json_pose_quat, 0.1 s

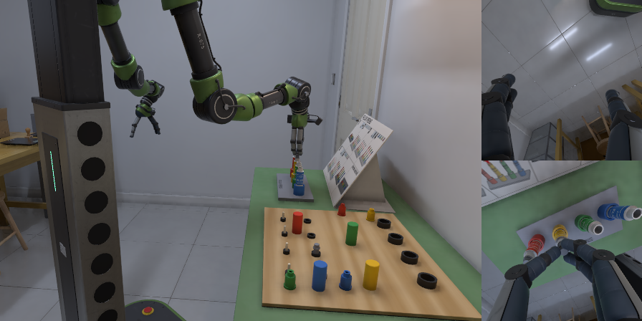R 593 -264 140, -6 -6 -100, -92 -38 8, 1, tips 0 -10 145, 12 8 147, -12 9 147. L 442 593 98, 0 0 -100, -100 0 0, 126, tips 0 75 145, 12 -74 147, -12 -74 147. Base. Camera -451 -983 433, 69 68 -26, 70 -71 2
{"right": {"position": [0.593, -0.264, 0.140], "rotation": [0.042, 0.830, -0.556, -0.007], "gripper": 0.001, "thumb": [0.000, -0.010, 0.145], "index": [0.012, 0.008, 0.147], "middle": [-0.012, 0.009, 0.147]}, "left": {"position": [0.442, 0.593, 0.098], "rotation": [0.001, 0.707, -0.707, 0.000], "gripper": 0.126, "thumb": [0.000, 0.075, 0.145], "index": [0.012, -0.074, 0.147], "middle": [-0.012, -0.074, 0.147]}, "base": [0.000, 0.000, 0.000]}

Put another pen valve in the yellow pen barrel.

{"right": {"position": [0.593, -0.264, 0.130], "gripper": 0.000, "thumb": [0.000, -0.005, 0.144], "index": [0.012, 0.004, 0.146], "middle": [-0.012, 0.004, 0.145]}}
